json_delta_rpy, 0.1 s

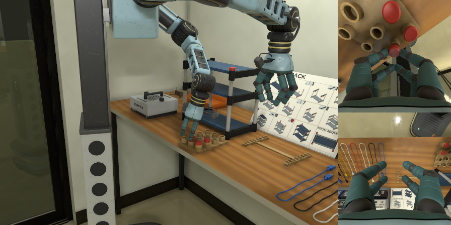R 403 -362 1060, 0 0 -100, -36 93 0, 32, tips 19 -24 131, 19 24 131, -19 24 131, -19 -24 131. L 238 -52 837, -25 10 -96, -40 -92 0, 17, tips 18 16 129, 19 -18 131, -19 -5 127, -19 5 127. Base. Camera -92 -1131 1297, 22 92 -31, 97 -23 1

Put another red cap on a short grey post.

{"left": {"position": {"x": 2.4, "y": 10.9, "z": 14.3}, "grip": 0.02}}
